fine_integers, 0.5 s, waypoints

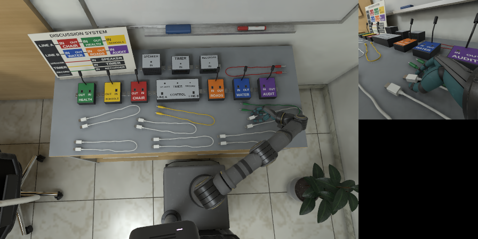R 414 -281 14, -21 72 -67, 96 28 0, 15, tips 12 20 104, 13 59 105, 5 37 62. Base. Camera 113 136 1280, 23 -2 -97, -4 -100 2
41391,-28066,1356,-14386,-19120,-6450,1489,1246,2023,10413,1307,5853,10520,535,3692,6180,0,0,0

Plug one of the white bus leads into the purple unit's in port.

41375,-27992,1121,-14405,-19107,-6450,1081,1248,2422,10413,1207,5453,10520,532,3713,6194,1,20,2
